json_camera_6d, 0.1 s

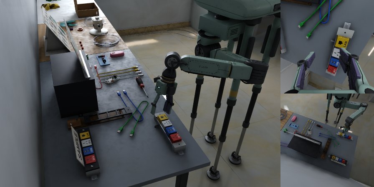R 94 79 1198, -19 91 38, 82 -6 57, 72. Base. Camera 1632, 0 -82 -57
{"arm": {"position": [0.094, 0.079, 1.198], "rotation": [-0.538, -0.416, 0.734, 0.822, -0.063, 0.566], "gripper": 0.072}, "base": [0.000, 0.000, 0.000]}

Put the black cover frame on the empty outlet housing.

{"arm": {"position": [0.045, 0.054, 1.198], "rotation": [-0.727, -0.405, 0.554, 0.592, 0.039, 0.805], "gripper": 0.072}, "base": [0.000, 0.000, 0.000]}
